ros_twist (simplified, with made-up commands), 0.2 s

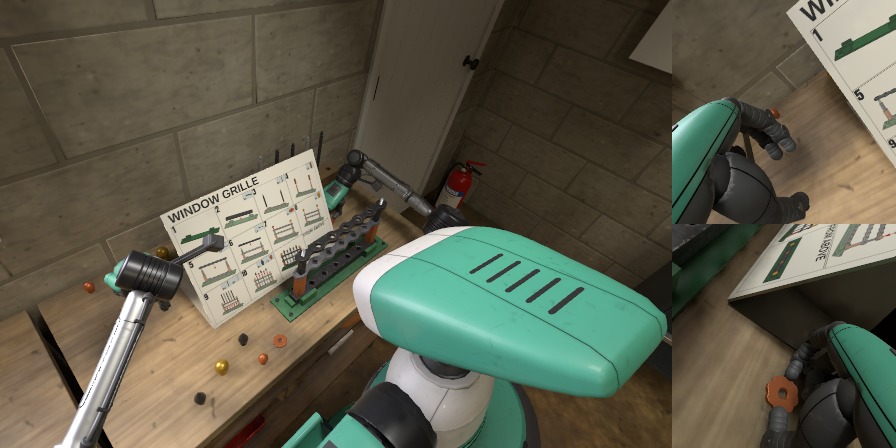R 588 -322 -2, -2 1 -100, 2 100 1, 15, tips 17 25 107, 17 66 108, 6 43 65, -10 41 58, -21 40 52. L 523 235 213, 1 -2 -100, -100 1 -1, 39, tips 15 -20 124, 24 -74 126, 7 -74 125, -10 -40 66, -21 -39 59. Base. Camera 98 321 815, 41 -57 -71, -71 -69 15

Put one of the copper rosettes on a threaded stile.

right_twist: {linear: {x: 0.001, y: -0.005, z: 0.030}, angular: {x: 0.00, y: 0.00, z: 0.00}}
right_gripper: {position: 0.001}
right_thumb: {thumb_x: 0.000, thumb_y: 0.000, thumb_z: 0.000}
right_index: {index_x: 0.000, index_y: 0.000, index_z: 0.000}
right_middle: {middle_x: 0.000, middle_y: 0.000, middle_z: 0.000}
right_ring: {ring_x: 0.000, ring_y: 0.000, ring_z: 0.000}
right_little: {little_x: 0.000, little_y: 0.000, little_z: 0.000}
left_twist: {linear: {x: 0.000, y: 0.000, z: 0.000}, angular: {x: 0.00, y: 0.00, z: 0.00}}
left_gripper: {position: 0.039}
left_thumb: {thumb_x: 0.000, thumb_y: 0.000, thumb_z: 0.000}
left_index: {index_x: 0.000, index_y: 0.000, index_z: 0.000}
left_middle: {middle_x: 0.000, middle_y: 0.000, middle_z: 0.000}
left_ring: {ring_x: 0.000, ring_y: 0.000, ring_z: 0.000}
left_little: {little_x: 0.000, little_y: 0.000, little_z: 0.000}
cmd_vel: {linear: {x: 0.000, y: 0.000}, angular: {z: 0.00}}
